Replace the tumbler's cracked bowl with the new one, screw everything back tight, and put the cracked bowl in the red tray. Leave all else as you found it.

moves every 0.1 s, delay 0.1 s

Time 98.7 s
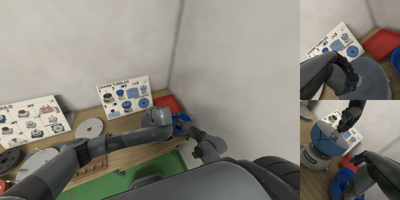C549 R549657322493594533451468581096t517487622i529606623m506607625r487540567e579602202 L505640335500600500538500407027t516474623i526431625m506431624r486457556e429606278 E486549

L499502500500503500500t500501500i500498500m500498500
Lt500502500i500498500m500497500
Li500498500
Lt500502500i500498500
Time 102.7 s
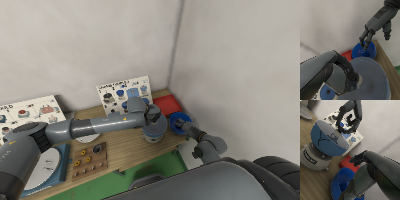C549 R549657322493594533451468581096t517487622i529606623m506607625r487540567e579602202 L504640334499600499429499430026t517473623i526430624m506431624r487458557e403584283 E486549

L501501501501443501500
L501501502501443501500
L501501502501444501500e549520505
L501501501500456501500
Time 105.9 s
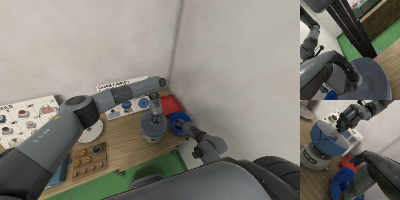C549 R549658322493594533451468581096t517487622i529606623m506607625r487540567e579602202 L504640335500600500462500592030t517476623i526429625m506430625r487460567e441571300 E486549

L498500500500443500500t501488498i500504499m500503498r500500497e440502487
L499500500500443500500t501489498i500506499
L499500500500446500500t501490498i499507499m500506499r500500497
L500500500500451499500i499508499r500500497e463489486
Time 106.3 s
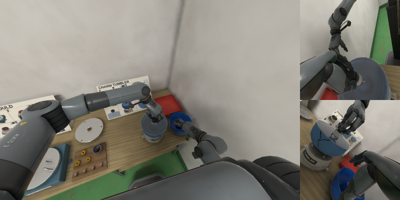C549 R549658322493594533451468581096t517487622i529606623m506607625r487540567e580602202 L504640335498600500406498535027t517472623i526428625m506429624r487460564e417572295 E486549

L500500500500456499500r500500497e472493487
L500500500500458499500t501490497r500500497e478510484
L500501499500458499500t501489497m500505498r500500497
L501501499501457500500
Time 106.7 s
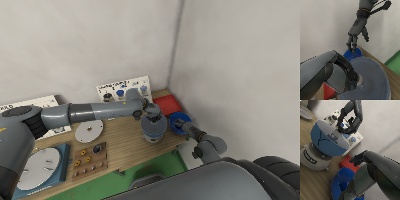C549 R549658322493594533451468581096t517487622i529606623m506607625r487540567e579602202 L504640335499600499404499471027t517473623i526429625m506430624r487460560e404571289 E486549

L501501500501452501500r500499498
L502501500501446500500
L502501501501443500500
L502501501500443501500t502488497m500504499r500499499
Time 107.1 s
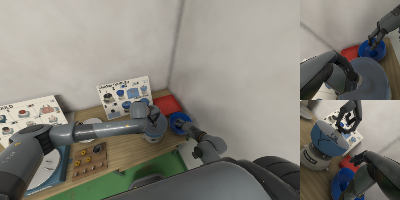C549 R549658322493594533451468581096t517487622i529606623m506607625r487540567e580603202 L504640334500600500449500414027t516473623i526430625m506431624r487459558e405587282 E486549

L502501502500443501500e546530502
L501501502500447502500e547518507
L501501501500460502500
L501501501500475502500t502491498i500503499m500502499
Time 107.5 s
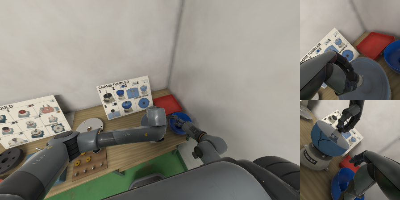C549 R549657322493594533451468581096t517487622i529606623m506607625r487540567e579603202 L505640335501600500524500403027t515474623i526430625m506431624r487458557e421599282 E486549

L500501502500490501500t501497500i500501500m500501500
L500501501500500501500t500501500i500499500m500499500
Lt501501500i500498500m500499500
L500501501t501501500i500498500m500498500
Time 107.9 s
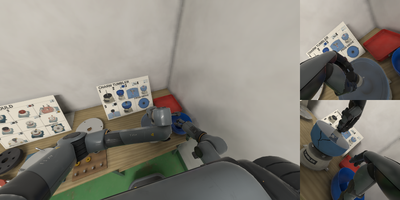C549 R549657322493594533451468581096t517487622i529606623m506607625r487540567e579602202 L505640335500600501536500407030t515476623i526430625m506430624r487458557e428601282 E486549

Lt501502500i500497500m500497500
L500500500500501500500t501502500
Lt501502500
Lt500501500
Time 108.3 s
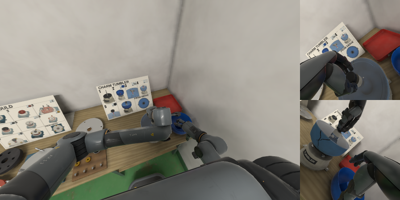C549 R549658322493594533451468581096t517487622i529606623m506607625r487540567e579602202 L505640335500600500536500407035t516478623i526427625m506427624r487458557e427601282 E486549

Lt500502500r500501504
Lt501501500m500499500r500502506
Lt501501500r500502507
Lr500501505
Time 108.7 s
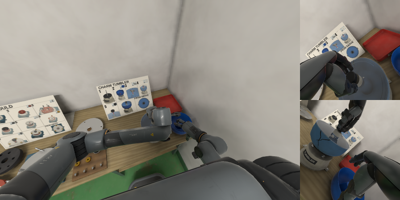C549 R549658322493594533451468581096t517487622i529606623m506607625r487540567e579602202 L505640335500600500535500407037t516480623i526426625m506427624r487460562e427601282 E486549

Lr500500504
hold
hold
L500501500500523500500e476489502
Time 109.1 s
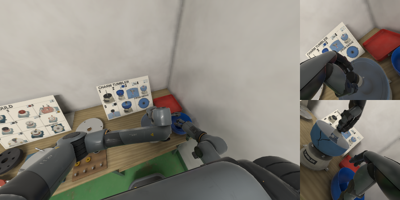C549 R549657322493594533451468581096t517487622i529606623m506607625r487540567e579602202 L505640335500600500535500407037t517480623i526426625m506426624r487460566e427601282 E486549

L499501500499546500500
L497499499499556499500e449472499
L497499499500557498500
L498499500500557498500
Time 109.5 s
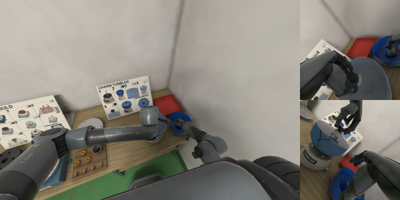C549 R549658322493594533451468581096t517487622i529606623m506607625r487540567e580602202 L505640334499600500473499404037t517480623i526426625m506426624r487460567e413594282 E486549

L499499500500556499500e475457509
L500498500500550499500
L500498502499544498500
L499498502499541499500
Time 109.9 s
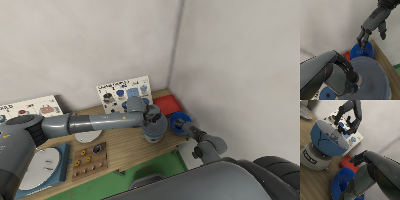C549 R549657322493594533451468581096t517487622i529606623m506607625r487540567e579602202 L504641334499600500413499450037t517480623i526426625m506426624r487460567e402577285 E486549

L499498502500539499500
L500498501500539499500
L501499501499541499500e522512509
L501499500499547499500
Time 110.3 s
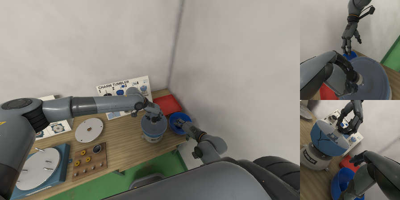C549 R549657322493594533451468581096t517487622i529606623m506607625r487540567e579602202 L503640335499600501400499506038t517480623i526426625m506426624r487460567e407566292 E486549

L501499499499553499500
L502498500499556500500
L502499500499557500500e561499515
L502499500500557500500
